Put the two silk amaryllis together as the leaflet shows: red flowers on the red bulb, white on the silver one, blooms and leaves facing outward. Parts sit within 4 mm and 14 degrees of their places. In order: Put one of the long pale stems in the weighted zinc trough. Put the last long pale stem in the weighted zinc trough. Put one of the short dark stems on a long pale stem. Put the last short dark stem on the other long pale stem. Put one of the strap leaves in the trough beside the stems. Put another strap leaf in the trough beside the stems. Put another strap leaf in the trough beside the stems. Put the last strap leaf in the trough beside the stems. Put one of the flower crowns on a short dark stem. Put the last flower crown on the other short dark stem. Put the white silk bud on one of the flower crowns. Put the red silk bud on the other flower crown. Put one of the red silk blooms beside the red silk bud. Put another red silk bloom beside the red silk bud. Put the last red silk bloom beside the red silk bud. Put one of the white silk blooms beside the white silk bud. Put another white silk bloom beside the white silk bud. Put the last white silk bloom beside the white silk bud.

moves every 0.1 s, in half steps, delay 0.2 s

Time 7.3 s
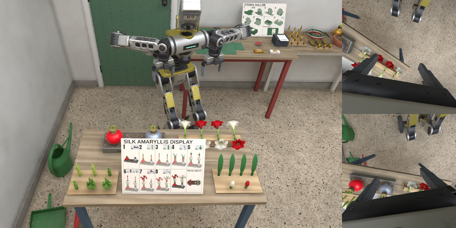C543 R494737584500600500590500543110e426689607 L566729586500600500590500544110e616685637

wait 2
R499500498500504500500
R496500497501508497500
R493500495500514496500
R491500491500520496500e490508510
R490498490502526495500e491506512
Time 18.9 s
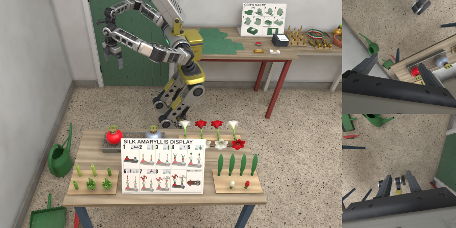C543 R394741695493600498470500595039e435692757 L420721590500600500578500437110e486688570

B524501544
R499500498 B527501551
R499500498 B531502557
B534502562
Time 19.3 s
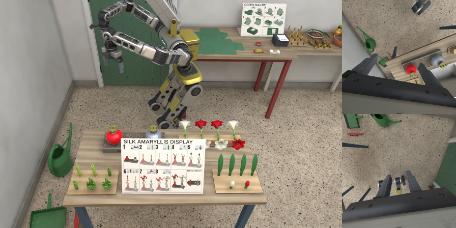C543 R385741678493600497460500592039e417691742 L423721576500600500584500446110e491688562

L501502497 B536502567
B538502572
R502500499 B541503577
B543504580
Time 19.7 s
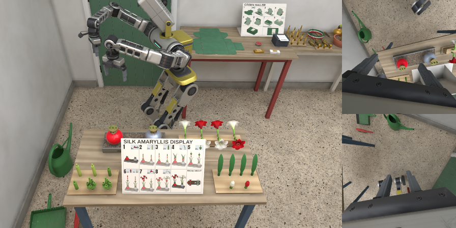C543 R373741641494600496441500581039e392691713 L432721550500600500594500465110e501689552

B544504582
B545503583
R500500500 B545503585
L500500500499498498500 B545504585
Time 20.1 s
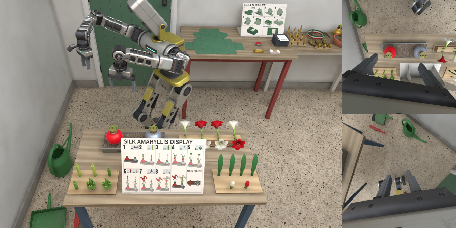C543 R370741598495600495423500564039e371691673 L448721524500600500599501489110e515689543

B545504584
L503500501500500500500 B545503583
B543503581
L500500500 B542503578
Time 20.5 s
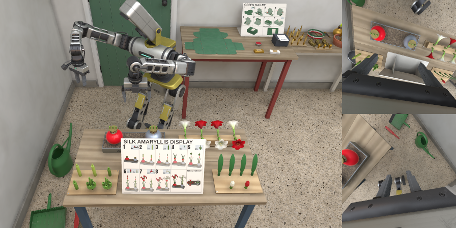C543 R375742559496600494411500546039e359692627 L468722505500600500599500512110e531688537

B540503575
B538502571
B535502565
B532502560
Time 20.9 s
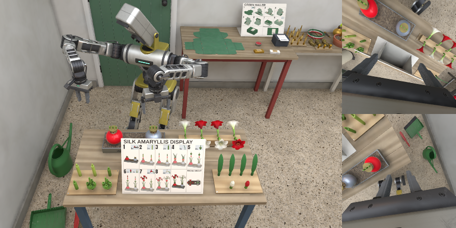C543 R392742517498600493402500522039e359691584 L496722488500600500593500536110e546688535

B529502554
L498500501 B525501548
R498500501 B522501540
B518500533
